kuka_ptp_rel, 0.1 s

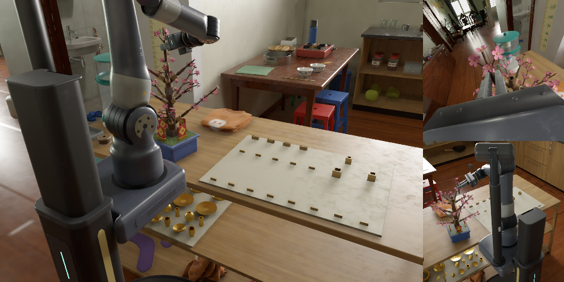R joints 12 8 106 72 83 66, 407 142 1225, 18 93 -32, 98 -19 1, 10. Torso joints 543. Base. Camera -544 -630 1449, 76 47 -44, 52 -86 -3

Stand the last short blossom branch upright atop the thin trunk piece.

PTP_REL {A1 -1.18, A2 1.17, A3 -0.61, A4 0.51, A5 -1.19, A6 -0.21}
GRIP(0.0)
